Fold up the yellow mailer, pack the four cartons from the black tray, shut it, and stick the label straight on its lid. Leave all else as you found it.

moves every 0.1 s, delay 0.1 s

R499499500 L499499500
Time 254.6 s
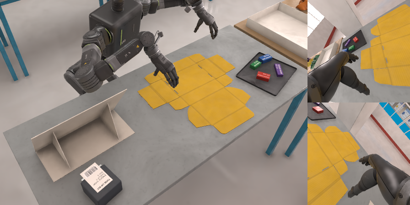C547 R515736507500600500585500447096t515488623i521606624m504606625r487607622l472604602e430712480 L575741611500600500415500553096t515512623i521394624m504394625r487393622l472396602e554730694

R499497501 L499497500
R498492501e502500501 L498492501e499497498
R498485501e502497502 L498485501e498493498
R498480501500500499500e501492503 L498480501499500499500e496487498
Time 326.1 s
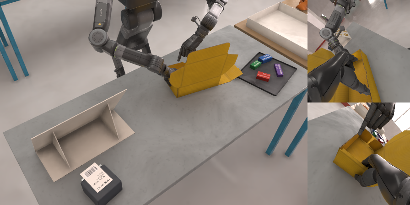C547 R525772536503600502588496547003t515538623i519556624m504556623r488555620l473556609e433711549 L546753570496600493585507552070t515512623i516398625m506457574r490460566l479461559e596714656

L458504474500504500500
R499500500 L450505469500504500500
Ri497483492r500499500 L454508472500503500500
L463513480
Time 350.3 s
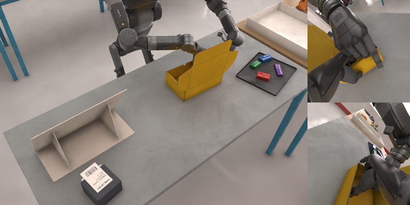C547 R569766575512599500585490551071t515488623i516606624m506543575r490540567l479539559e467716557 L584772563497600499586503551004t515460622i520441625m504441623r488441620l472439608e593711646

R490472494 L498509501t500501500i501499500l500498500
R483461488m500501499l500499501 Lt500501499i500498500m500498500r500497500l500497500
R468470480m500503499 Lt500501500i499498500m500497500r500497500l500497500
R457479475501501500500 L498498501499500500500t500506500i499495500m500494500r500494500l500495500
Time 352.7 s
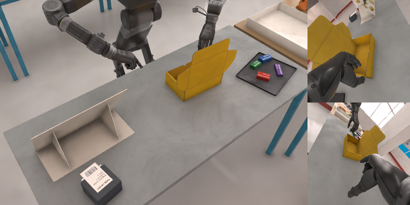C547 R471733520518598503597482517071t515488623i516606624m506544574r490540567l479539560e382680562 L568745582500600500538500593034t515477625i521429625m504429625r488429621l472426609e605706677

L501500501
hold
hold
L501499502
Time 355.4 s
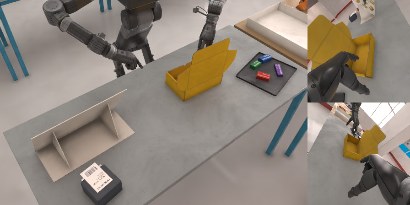C547 R471733520517598503597483517071t515488623i516606624m506544574r490540567l479539560e382681562 L569745582500600500538500592096t515512623i524396625m506394625r490460566l479461560e606705677

B513536470
B517545463
B518549460
B517547462
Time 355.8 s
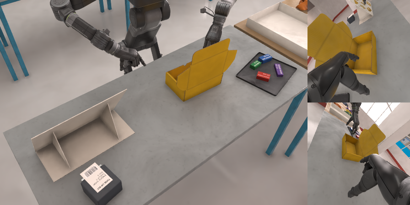C547 R476733527517598501598483508071t515488623i516606624m506544574r490540567l479539560e390681573 L579745579500600500547500588096t515512623i524396625m506394625r490460566l479461560e621705672

B513538469
L494498498500500499500 B508523480
hold
L493497500
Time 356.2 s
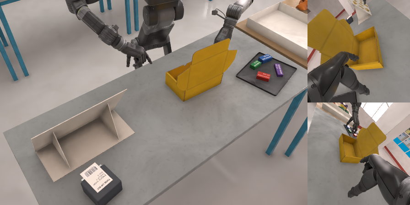C547 R482733531517599499599483500071t515488623i516606624m506544574r490540567l479539560e400681587 L589746575499600500554500584096t515512623i524396625m506394625r490460566l479461560e639706662

hold
hold
R505497502500500500500
hold
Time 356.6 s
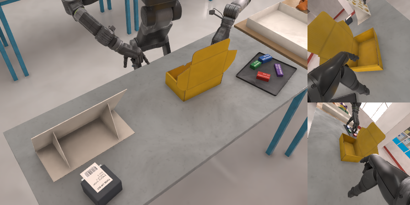C547 R479734531518598500598482500071t515488623i516606624m506544574r490540567l479539560e399681587 L586745575500600500553500584096t515512623i524396625m506394625r490460566l479461560e639705662

L502500501
hold
hold
hold
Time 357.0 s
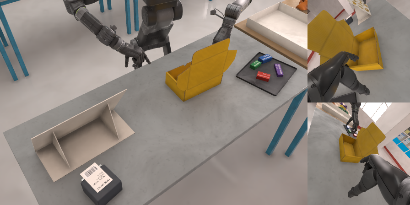C547 R480733531518598500598482500071t515488623i516606624m506544574r490540567l479539560e399680587 L587746575500600500553500585096t515512623i524396625m506394625r490460566l479461560e639706662

hold
hold
hold
hold
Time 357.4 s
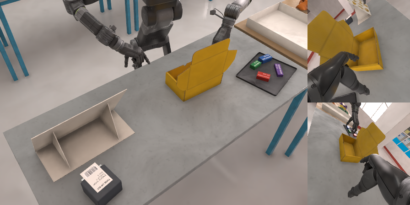C547 R480733531518598500598482500071t515488623i516606624m506544574r490540567l479539560e399680587 L587746575500600500553500585096t515512623i524396625m506394625r490460566l479461560e639706662

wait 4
L514501506500492500500t500490502i500505501m500504500
L527502510500484500500t500484502i500510501m500510500
L533502512500481500500t500484501i500510500m500512500
L534502512500481500500t500488500i500506499m500512500
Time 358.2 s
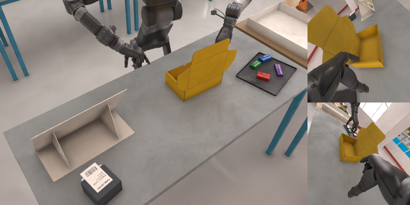C547 R480733531518598500598482500071t515488623i516606624m506544574r490540567l479539560e399680587 L592746577500600500544500590088t515503624i523402627m506399625r490460566l479461560e640705666

L534502512500481500500t500495500i500507499m500512500
L533503511500480500500t500494500i500510500m500511500
L533502508500480500500t501486499i500504500m500503499r500500499l500500499
L534501506500481500500t500499500m500501500r500500499l501500500
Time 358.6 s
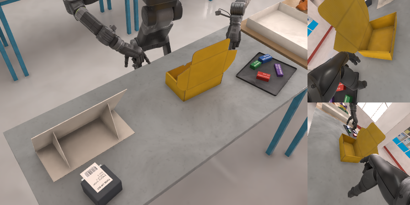C547 R480733531518598500598482500071t515488623i516606624m506544574r490540567l479539560e399680587 L604747581500600500522500598065t515492625i523411626m506413625r490460566l479461560e643702676

L535501504500481500500t500501500i500500499m500501500r500501500
L536501504500480499500i500504499m500503500r500500501
L535501504500480499500t500501500i500504500m500502500
L535500503500481500500
